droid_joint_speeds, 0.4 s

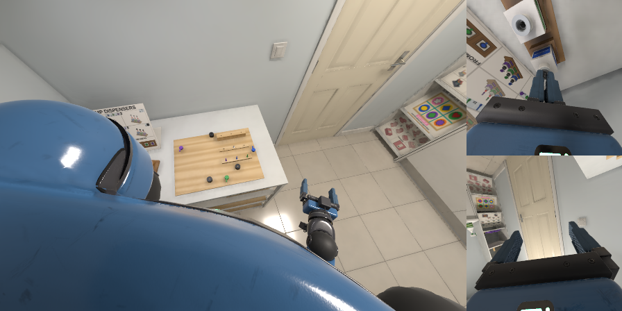R joints -3 -42 143 -1 -30 1, 392 -202 315, 94 4 -34, -4 100 0, 94. L joints 80 42 44 0 -76 1, 187 831 143, 3 17 -98, -99 16 0, 9. Torso joints 800. Base. Camera 90 27 908, 44 19 -88, 40 -92 0

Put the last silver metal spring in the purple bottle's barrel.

[0.00, 0.00, 0.00, 0.01, 0.00, -0.01, 0.00, 0.00, -0.02, 0.09, 0.00, -0.07, 0.00, 0.74, 0.000, 0.000, 0.000, 0.000]
